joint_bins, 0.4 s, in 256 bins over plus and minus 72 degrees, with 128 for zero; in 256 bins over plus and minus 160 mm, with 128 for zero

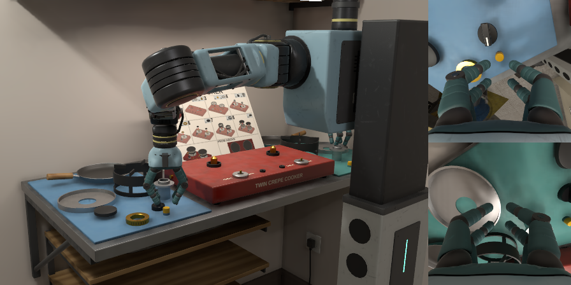R joints 41 80 -56 86 -97 76 30, 426 -505 60, 0 0 -100, -91 42 0, 20, tips 18 -18 131, 19 18 131, -19 18 131, -19 -18 131. L joints 90 106 -117 135 -110 72 -89, 276 373 63, 0 0 -100, -52 -85 0, 29, tips 18 23 131, 19 -23 131, -19 -23 131, -19 23 131. Torso joints 714. Base. Camera -664 938 464, 77 -59 -23, -60 -80 1

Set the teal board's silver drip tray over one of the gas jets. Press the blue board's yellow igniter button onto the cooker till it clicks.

126 125 127 125 127 125 127 46 128 128 128 128 128 128 128 128 128 128 128 128 125 124 124 125 123 122 131 67 128 128 128 128 128 128 128 128 128 128 128 128 128 128 128 128
